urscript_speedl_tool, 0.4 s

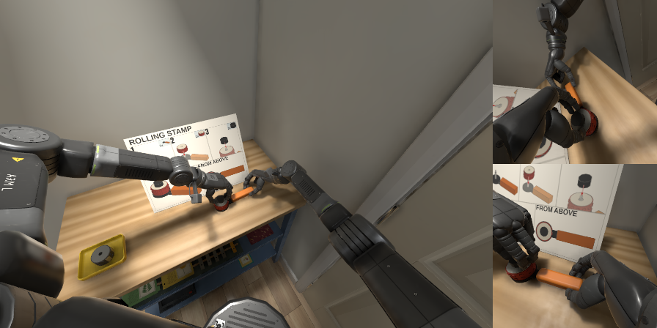R 13 641 472, -50 83 -26, -47 0 88, 23, tips 15 28 124, 23 65 125, 6 66 125, -11 43 56, -22 42 50. L -101 606 407, 0 100 0, -89 0 -45, 37, tips 15 -21 124, 24 -72 125, 6 -72 125, -10 -40 66, -22 -39 60. Base. Camera 660, 0 71 70, 100 0 0

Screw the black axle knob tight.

speedl(in_tool([0.000, 0.000, 0.000, 0.00, 0.00, 0.00]), a=5) # right
rq_move(236) # right
set_thumb([0.000, 0.000, 0.000]) # right
set_index([0.000, 0.000, 0.000]) # right
set_middle([0.000, 0.000, 0.000]) # right
set_ring([0.000, 0.000, 0.000]) # right
set_little([0.000, 0.000, 0.000]) # right
speedl(in_tool([0.003, 0.000, 0.000, 0.01, 0.00, -0.90]), a=5) # left
rq_move(156) # left
set_thumb([0.000, 0.000, 0.000]) # left
set_index([0.000, 0.000, 0.000]) # left
set_middle([0.000, 0.000, 0.000]) # left
set_ring([0.000, 0.000, 0.000]) # left
set_little([0.000, 0.000, 0.000]) # left
set_base([0.000, 0.000, 0.000])
